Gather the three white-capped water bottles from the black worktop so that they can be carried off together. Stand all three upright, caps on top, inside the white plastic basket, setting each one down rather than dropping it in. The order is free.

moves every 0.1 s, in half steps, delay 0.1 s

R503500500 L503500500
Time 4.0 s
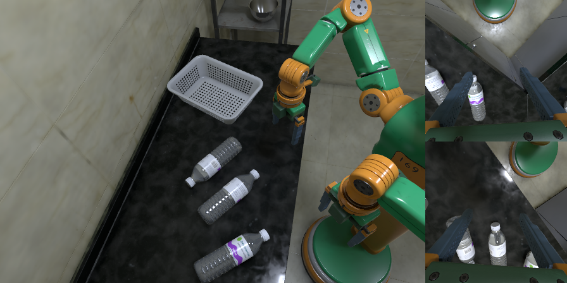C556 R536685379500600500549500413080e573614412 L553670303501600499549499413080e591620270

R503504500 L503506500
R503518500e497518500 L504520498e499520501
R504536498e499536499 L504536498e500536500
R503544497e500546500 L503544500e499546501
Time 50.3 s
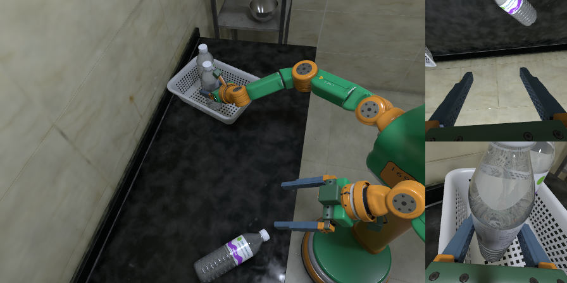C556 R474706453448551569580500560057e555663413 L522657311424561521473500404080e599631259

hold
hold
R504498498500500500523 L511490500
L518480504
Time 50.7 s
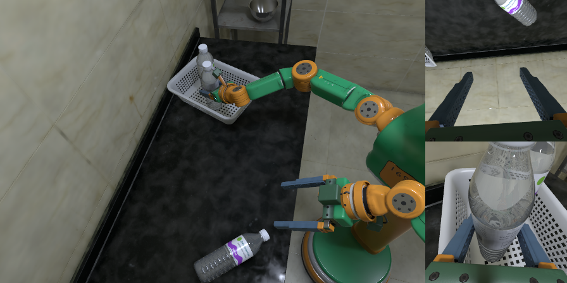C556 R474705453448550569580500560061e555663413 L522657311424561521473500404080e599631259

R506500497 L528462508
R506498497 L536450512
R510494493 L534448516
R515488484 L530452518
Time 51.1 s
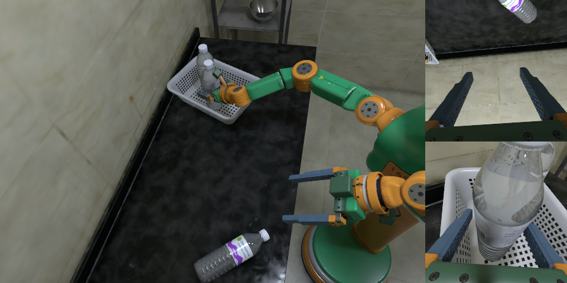C556 R474705452448550569580500560080e555662414 L528649313424561521473500404080e602626260

R526476470 L519464515
R534466455 L510478510
R540462441500496500500
R541466431499492499500
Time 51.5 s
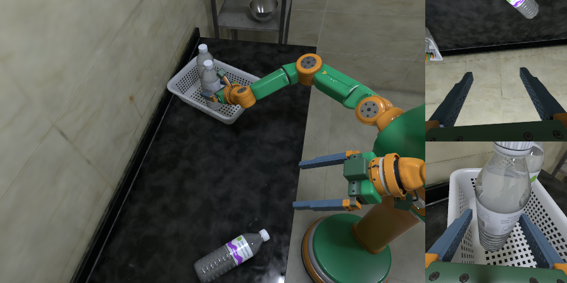C556 R479700445448550569580500560080e559657417 L531642316424561521473500404080e603623263

R534476424498484496500
R523488417498476496500
R518498409497472494500
R516502405497470492500
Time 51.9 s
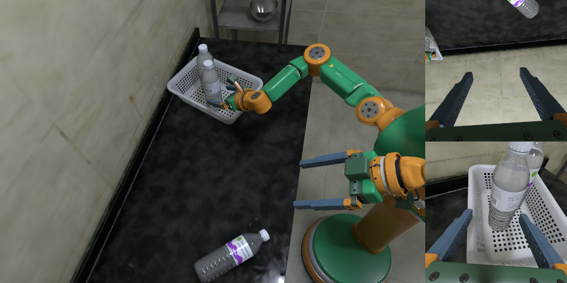C556 R485696428440551561571498571080e563653419 L531642316424561521473500404080e603623263

R517504401497468492500
R517504398498468493500
R516506394498468493500
R516506391496468493500
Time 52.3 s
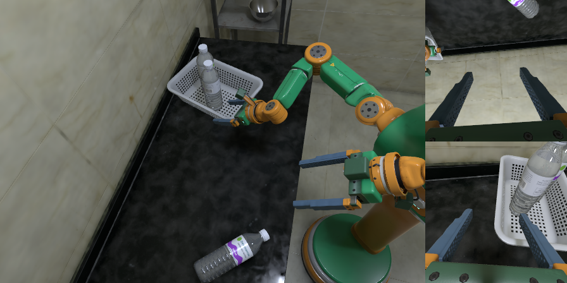C556 R489697408431555547554495584080e561654418 L531642316424561521473500404080e603623263

R517508386496468493500
R517508386498468493500
R516510385498468493500
R516510382496466493500
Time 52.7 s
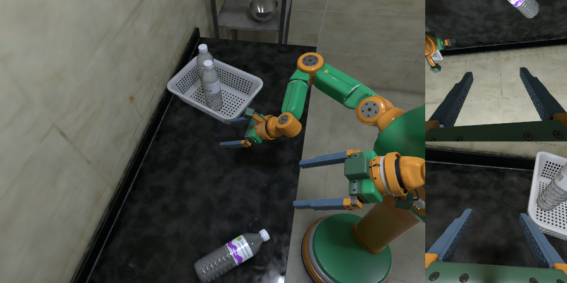C556 R492698385425559530533494594080e554662413 L531642316424561521473500404080e603623263

R517510381496466493500
R517510384498468493500e460540446
R518512382498468493500e462536442
R516512382497466494500
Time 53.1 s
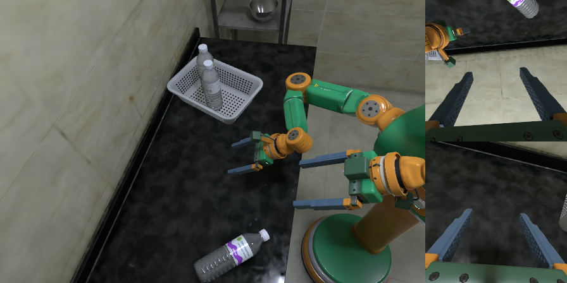C556 R495701361424564512511494599080e546671402 L531642316424561521473500404080e603623263

R516514385497466494500
R517516386498466493500
R516516388498466493500
R513516391497468494500
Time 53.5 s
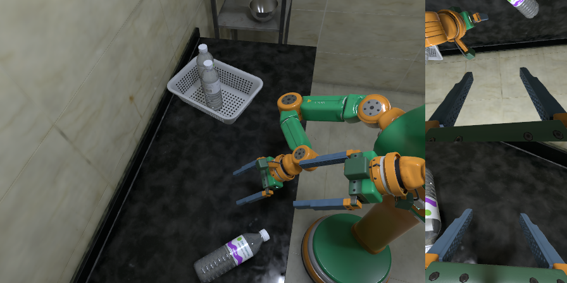C556 R498704338426567495488495599080e541677389 L531642316424561521473500404080e603623263

R513516394496468493500
R512518398497466492500
R512516404497466494500
R511516413497470494500
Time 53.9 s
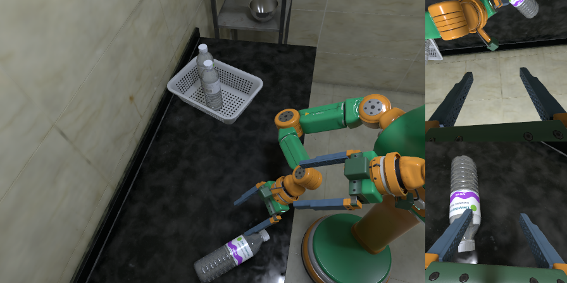C556 R500708317433571478466497594080e539679378 L531642316424561521473500404080e603623263

R507512435498476496500
R506508456497484497500
R505504477497490500500
hold
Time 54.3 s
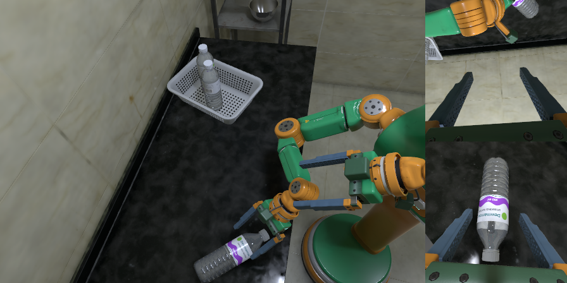C556 R501711305439572468453499588080e539680373 L531642316424561521473500404080e603623263

hold
hold
hold
hold
R500500500
